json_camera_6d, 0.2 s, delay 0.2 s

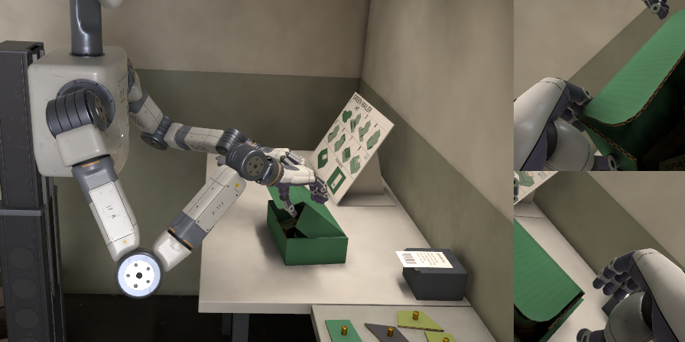R 112 78 1448, 30 80 52, 79 -51 33, 51, tips 15 14 125, 22 79 126, 4 80 126, -12 80 122, -28 82 110. L 102 37 1684, 60 80 4, -64 45 62, 42, tips 15 -19 125, 21 -76 126, 4 -75 125, -12 -76 122, -28 -78 110. Base. Camera 745, 5 -94 -35
{"right": {"position": [0.112, 0.078, 1.448], "rotation": [-0.527, -0.309, 0.792, 0.794, -0.512, 0.328], "gripper": 0.051, "thumb": [0.015, 0.014, 0.125], "index": [0.022, 0.079, 0.126], "middle": [0.004, 0.080, 0.126], "ring": [-0.012, 0.080, 0.122], "little": [-0.028, 0.082, 0.110]}, "left": {"position": [0.102, 0.037, 1.684], "rotation": [-0.478, 0.399, -0.783, -0.643, 0.448, 0.621], "gripper": 0.042, "thumb": [0.015, -0.019, 0.125], "index": [0.021, -0.076, 0.126], "middle": [0.004, -0.075, 0.125], "ring": [-0.012, -0.076, 0.122], "little": [-0.028, -0.078, 0.110]}, "base": [0.000, 0.000, 0.000]}

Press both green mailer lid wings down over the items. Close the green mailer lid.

{"right": {"position": [0.095, 0.047, 1.466], "rotation": [-0.316, -0.349, 0.882, 0.944, -0.206, 0.257], "gripper": 0.051, "thumb": [0.015, 0.013, 0.125], "index": [0.022, 0.079, 0.126], "middle": [0.004, 0.080, 0.125], "ring": [-0.012, 0.080, 0.122], "little": [-0.028, 0.082, 0.110]}, "left": {"position": [0.102, 0.037, 1.684], "rotation": [-0.478, 0.399, -0.782, -0.644, 0.447, 0.621], "gripper": 0.040, "thumb": [0.016, -0.020, 0.124], "index": [0.021, -0.073, 0.125], "middle": [0.004, -0.075, 0.125], "ring": [-0.012, -0.076, 0.122], "little": [-0.027, -0.078, 0.110]}, "base": [0.000, 0.000, 0.000]}
